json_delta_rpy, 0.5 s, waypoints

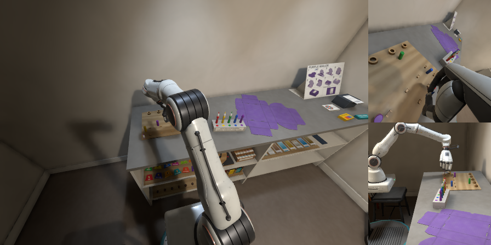R 686 53 888, -10 12 -99, 6 -99 -12, 1, tips 24 49 154, 26 78 157, 9 64 89, -14 60 80, -31 60 72. Base. Camera 22 137 1519, 70 -17 -69, -24 -97 0

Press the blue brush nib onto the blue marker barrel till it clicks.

{"arm": {"position": {"x": -21.6, "y": -153.2, "z": 42.9}, "rotation": {"roll": 20.1, "pitch": -1.9, "yaw": 24.6}, "thumb": {"thumb_x": 0.9, "thumb_y": 5.5, "thumb_z": -1.9}, "index": {"index_x": 0.9, "index_y": -5.5, "index_z": -2.6}, "middle": {"middle_x": 0.0, "middle_y": 0.0, "middle_z": -0.1}, "ring": {"ring_x": -0.3, "ring_y": 0.4, "ring_z": -0.4}, "little": {"little_x": 0.8, "little_y": -0.7, "little_z": 0.5}}}
